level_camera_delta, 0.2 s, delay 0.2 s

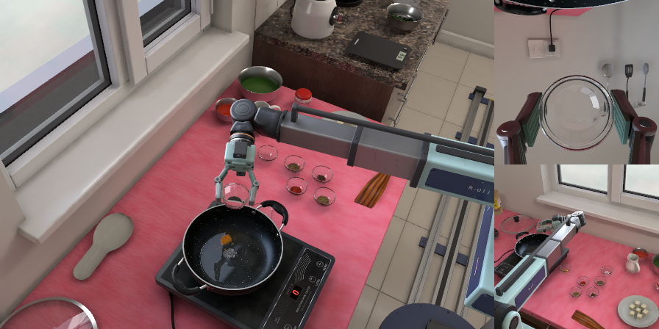R 19 834 650, -8 25 -97, 100 0 -9, 65. Camera 1095, 4 74 67, 100 -6 0

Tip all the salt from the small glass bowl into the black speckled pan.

R506497563565488498491
